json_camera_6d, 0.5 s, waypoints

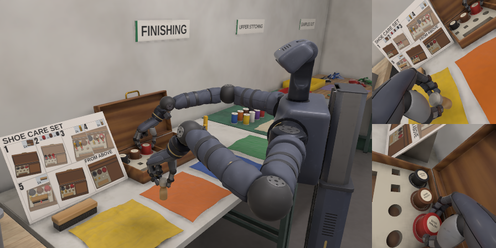R -190 101 1571, -3 94 33, -97 5 -24, 42, tips 15 17 124, 24 74 125, 6 75 125, -10 42 56, -22 41 51. L -73 185 1064, -2 94 33, 84 20 -51, 20, tips 15 -27 124, 24 -62 125, 6 -63 125, -10 -43 56, -22 -42 51. Base. Camera 680, 3 -94 -33
{"right": {"position": [-0.190, 0.101, 1.571], "rotation": [0.247, 0.324, -0.913, -0.969, 0.054, -0.243], "gripper": 0.042, "thumb": [0.015, 0.017, 0.124], "index": [0.024, 0.074, 0.125], "middle": [0.006, 0.075, 0.125], "ring": [-0.010, 0.042, 0.056], "little": [-0.022, 0.041, 0.051]}, "left": {"position": [-0.073, 0.185, 1.064], "rotation": [0.543, -0.269, 0.796, 0.840, 0.200, -0.505], "gripper": 0.020, "thumb": [0.015, -0.027, 0.124], "index": [0.024, -0.062, 0.125], "middle": [0.006, -0.063, 0.125], "ring": [-0.010, -0.043, 0.056], "little": [-0.022, -0.042, 0.051]}, "base": [0.000, 0.000, 0.000]}

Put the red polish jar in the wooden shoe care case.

{"right": {"position": [-0.190, 0.103, 1.572], "rotation": [0.247, 0.324, -0.913, -0.969, 0.054, -0.243], "gripper": 0.027, "thumb": [0.016, 0.033, 0.122], "index": [0.022, 0.065, 0.124], "middle": [0.007, 0.067, 0.124], "ring": [-0.010, 0.043, 0.056], "little": [-0.021, 0.041, 0.052]}, "left": {"position": [-0.073, 0.185, 1.063], "rotation": [0.543, -0.269, 0.796, 0.840, 0.200, -0.505], "gripper": 0.006, "thumb": [0.017, -0.039, 0.121], "index": [0.022, -0.055, 0.123], "middle": [0.006, -0.058, 0.123], "ring": [-0.010, -0.043, 0.056], "little": [-0.021, -0.042, 0.051]}, "base": [0.000, 0.000, 0.000]}
